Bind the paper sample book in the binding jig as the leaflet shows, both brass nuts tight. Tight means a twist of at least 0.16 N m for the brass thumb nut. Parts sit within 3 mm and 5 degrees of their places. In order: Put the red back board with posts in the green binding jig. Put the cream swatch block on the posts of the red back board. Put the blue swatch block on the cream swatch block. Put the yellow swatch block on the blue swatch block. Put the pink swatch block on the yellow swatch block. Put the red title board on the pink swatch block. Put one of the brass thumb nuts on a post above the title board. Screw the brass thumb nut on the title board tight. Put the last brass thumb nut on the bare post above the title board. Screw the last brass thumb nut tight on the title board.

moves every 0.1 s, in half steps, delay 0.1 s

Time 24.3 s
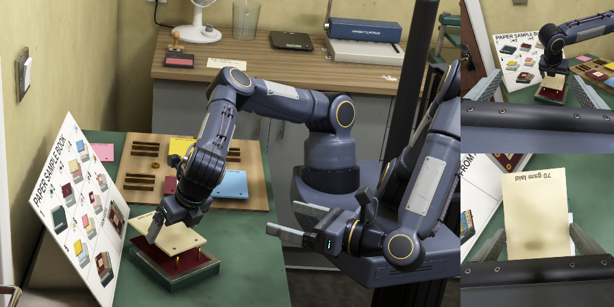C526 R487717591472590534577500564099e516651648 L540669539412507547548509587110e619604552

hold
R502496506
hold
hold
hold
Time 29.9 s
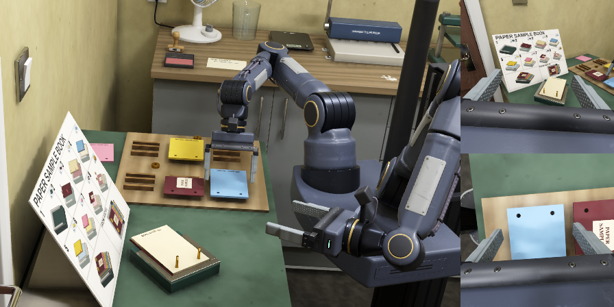C526 R522724670501592461400499497110e549670766 L540669539412507547548509587110e618604552

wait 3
R500500500
hold
R502498499
hold
R503500501
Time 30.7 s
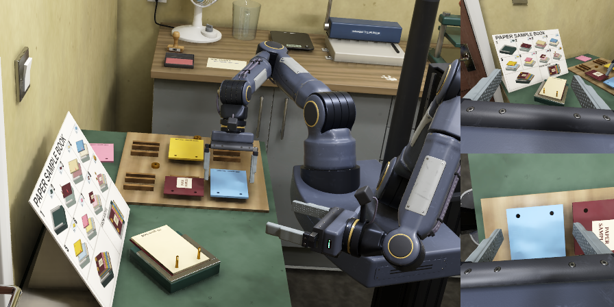C526 R521724670501592462400500497110e549670765 L540669539412507547548509587110e618604552

R504512502
R504524502
R504524502
R503518501
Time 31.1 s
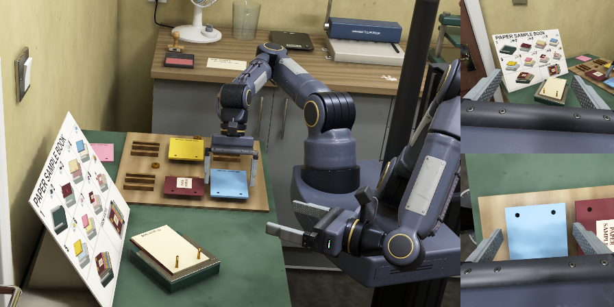C526 R522729670501592462400500497110e549672766 L540669539412507547548509587110e618604552

R503510501
hold
hold
R503498501500500500478
hold
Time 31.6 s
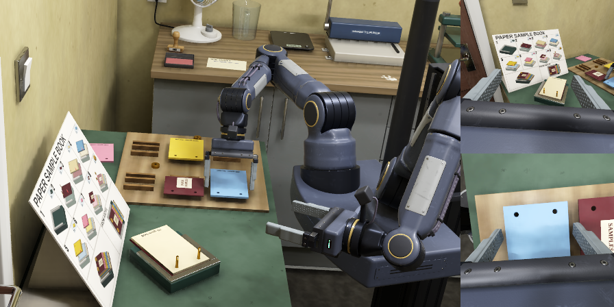C526 R522730670501592462400500497110e549672766 L540669539412507547548509587110e618604552

hold
R500500500
hold
hold
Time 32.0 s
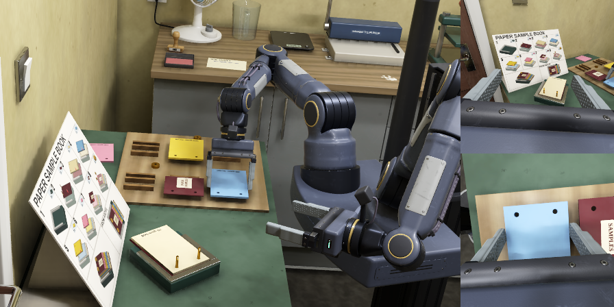C526 R522730670501592462400500497099e549672766 L540669539412507547548510587110e618604552

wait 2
R501478502
R501452497e498478497
R495430484500496500500
R487424468500492500500
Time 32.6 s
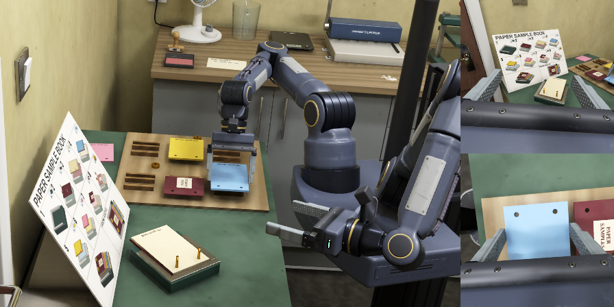C526 R522723669501592462400500497099e549670766 L540669539412507547548510587110e618604552

R477446441500486500500
R465474418500480500500e400488428
R461492409500476500500e396506417
R461496409500478500500e407508412
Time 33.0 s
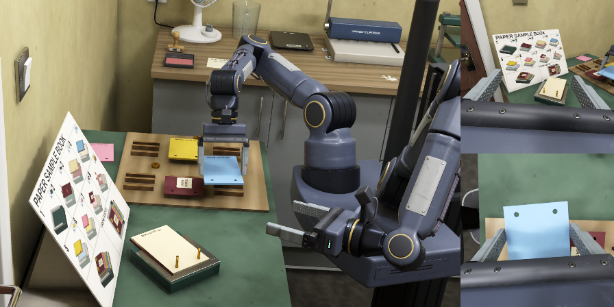C526 R515714655506593463401500485099e533663755 L540670539412507547548509587110e619604552

R461498409498478501500e418510408
R461498411498478501500e430512407
R458498408498478501500e436512403
R460500410498478501500e446514404
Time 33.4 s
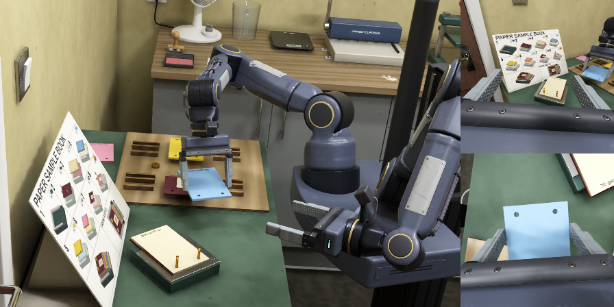C526 R506713635513592464405501468099e515665735 L540669539412507547548510587110e619604552

R461500409498478501500e453518400
R460498410499478503500e461514392
R458498408499478503500e469508392
R460500410498478501500e477508389
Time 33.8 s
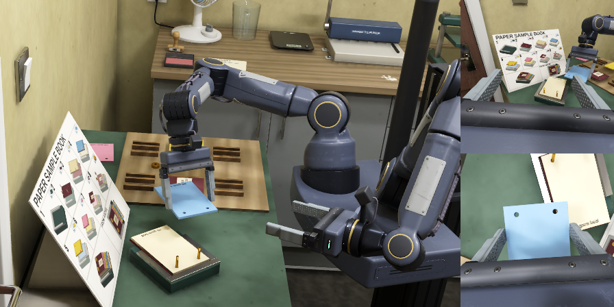C526 R496713615519592467412500452099e504668713 L540669539412507547548509587110e619604552

R459500412498478501500e485508386
R462504417499480503500e494510393
R473512442499486503500
R484520467498492501500
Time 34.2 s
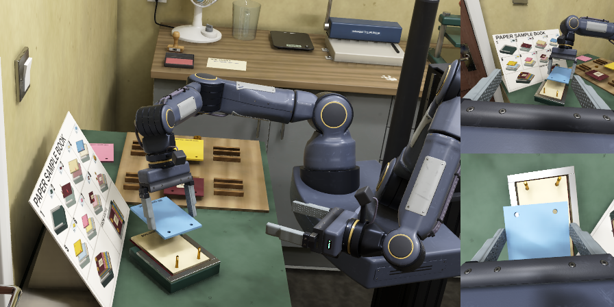C526 R488714596524592470421500438099e500670688 L540669539412507547548509587110e619604552

R491514486500496500500
hold
hold
R500500504498500501500
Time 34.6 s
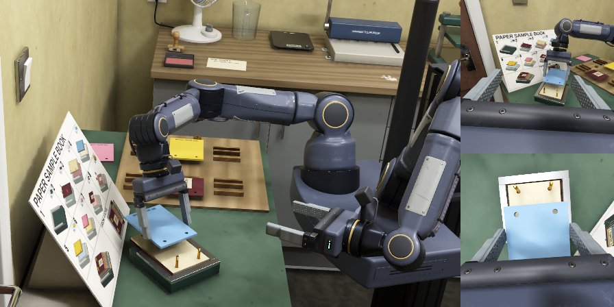C526 R486717592525592471423500436099e501672682 L540669539412507547548509587110e619604552

hold
hold
R511498491
R520498480
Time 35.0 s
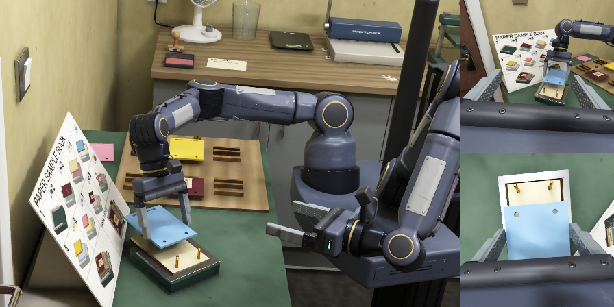C526 R486717592524592470423500436099e500672682 L540669539412507547548509587110e619604552

R528500470
R530500469
R528500473
R520500480e503506482
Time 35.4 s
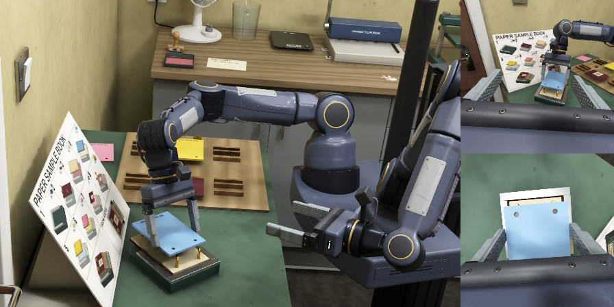C526 R492717586524592470423500436099e501671678 L540669539412507547548509587110e619604552

R511504491
R504508500
R501510502
R501512502
